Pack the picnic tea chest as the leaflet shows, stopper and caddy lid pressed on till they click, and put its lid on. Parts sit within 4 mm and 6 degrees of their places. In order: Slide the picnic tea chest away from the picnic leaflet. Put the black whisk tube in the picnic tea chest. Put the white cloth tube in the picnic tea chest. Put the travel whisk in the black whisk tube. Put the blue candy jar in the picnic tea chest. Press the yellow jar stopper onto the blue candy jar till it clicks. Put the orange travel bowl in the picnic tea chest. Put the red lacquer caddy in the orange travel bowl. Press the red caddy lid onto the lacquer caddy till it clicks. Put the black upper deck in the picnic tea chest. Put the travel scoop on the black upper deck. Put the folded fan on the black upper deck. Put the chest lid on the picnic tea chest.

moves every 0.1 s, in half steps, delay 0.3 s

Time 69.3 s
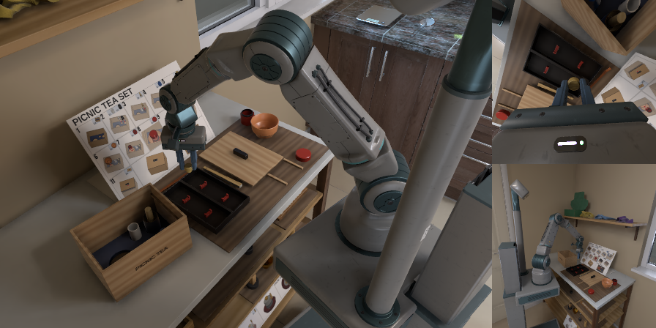C542 R453686447500600500400500503023e511574404

R462494399
R465510404
R477546437
R489580475
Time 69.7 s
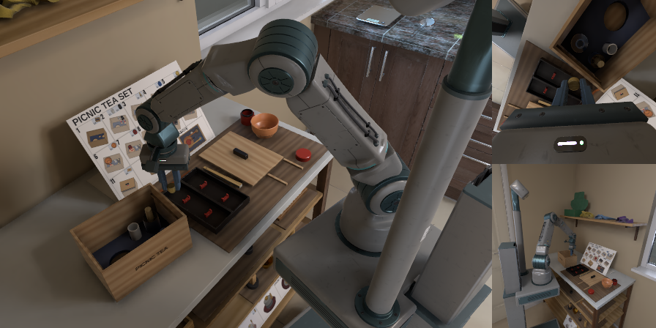C542 R445682424500600501400500502023e512573392

R496582499
R500562503
R503530500
hold
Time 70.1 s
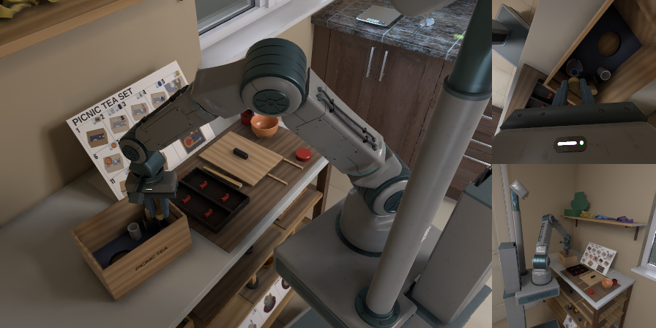C542 R440692410501600500400501502023e507579386

R499500502
hold
hold
R500506500
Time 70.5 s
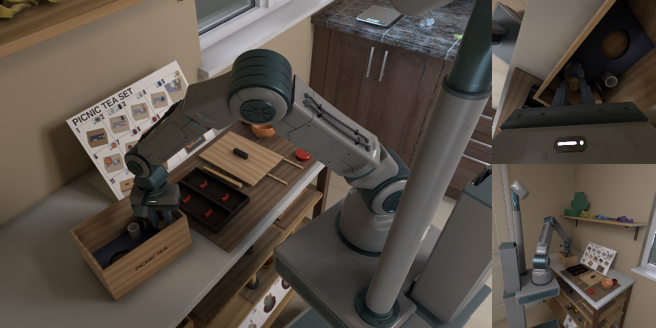C542 R440700410500600500400500502023e503582387

R500512503
R499516502
R500518500
R500518500
